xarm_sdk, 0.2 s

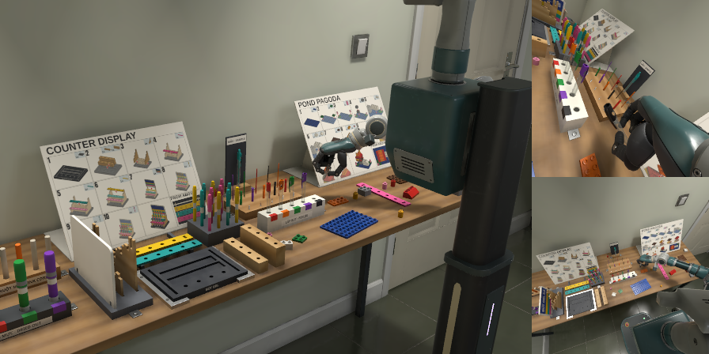R 534 -144 89, 12 22 -97, 72 65 24, 1, tips 17 34 106, 19 56 108, 7 44 64, -10 43 57, -22 42 52. Base. Camera -709 1152 785, 71 -60 -37, -64 -77 4
arm.set_servo_cartesian([534.2, -144.3, 88.9, 166.2, -4.7, 133.1])
arm.set_gripper_position(7)
arm.move_thumb(17.3, 34.5, 106.1)
arm.move_index(18.9, 56.0, 107.9)
arm.move_middle(6.7, 44.4, 63.8)
arm.move_ring(-10.2, 42.8, 56.7)
arm.move_little(-22.2, 41.9, 51.9)
base.move(0.0, 0.0, 0.0)

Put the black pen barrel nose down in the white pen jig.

arm.set_servo_cartesian([530.3, -137.7, 94.6, 165.5, -11.1, 127.3])
arm.set_gripper_position(0)
arm.move_thumb(17.6, 37.6, 104.8)
arm.move_index(19.5, 51.7, 105.3)
arm.move_middle(6.7, 44.4, 63.9)
arm.move_ring(-10.4, 42.1, 56.5)
arm.move_little(-21.1, 41.0, 51.6)
